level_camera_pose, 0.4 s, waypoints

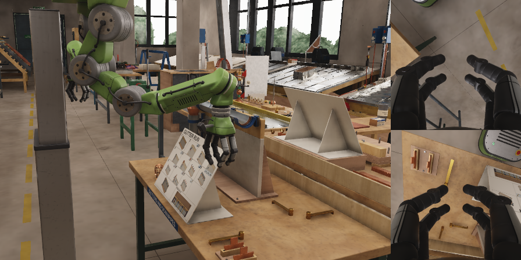R 85 371 1172, 0 100 -1, -64 1 77, 22, tips 18 -19 146, 18 19 147, -18 19 147, -18 -19 147. L -606 294 1959, 0 100 0, -97 0 23, 33, tips 19 24 146, 18 -25 147, -18 -24 147, -18 24 147. Base. Camera 647, 0 22 97, 100 -2 0
R521593543500600499436501577022t500500500i500500500m500500500r500500500 L349573740500600500403500523033t500500500i500500500m500500500r500500500 B500500500

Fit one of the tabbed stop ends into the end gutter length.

R521593543500600499436501577023m500500501 L349574740500600500403500523033i500499500m500501499 B500419500
